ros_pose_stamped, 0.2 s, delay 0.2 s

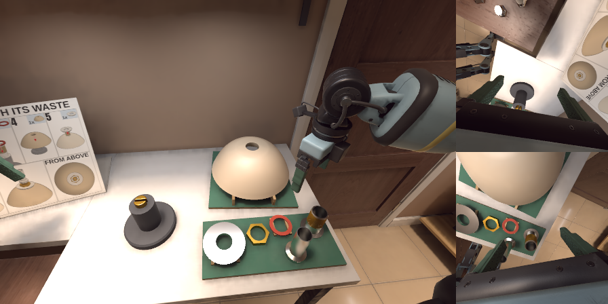R 461 -296 159, 1 1 -100, 44 -90 0, 110. L 521 349 200, 1 -25 -97, 100 7 0, 110. Base. Head -14 39. Camera 194 -21 499, 75 -19 -64, -24 -97 0
right_pose: {position: {x: 0.4607, y: -0.2964, z: 0.1592}, orientation: {x: -0.974, y: -0.227, z: -0.005, w: 0.002}}
right_gripper: {position: 0.1100}
left_pose: {position: {x: 0.5207, y: 0.3493, z: 0.1996}, orientation: {x: 0.676, y: 0.726, z: -0.089, w: 0.092}}
left_gripper: {position: 0.1100}
base: {forward: 0.0000, left: 0.0000, turn_left: 0.000}
head: {pan: -0.246, tilt: 0.689}

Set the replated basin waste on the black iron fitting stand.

right_pose: {position: {x: 0.4607, y: -0.2965, z: 0.1591}, orientation: {x: -0.974, y: -0.227, z: -0.004, w: 0.002}}
left_pose: {position: {x: 0.5206, y: 0.3491, z: 0.1994}, orientation: {x: 0.676, y: 0.726, z: -0.089, w: 0.092}}
base: {forward: 0.0338, left: 0.0481, turn_left: -0.123}
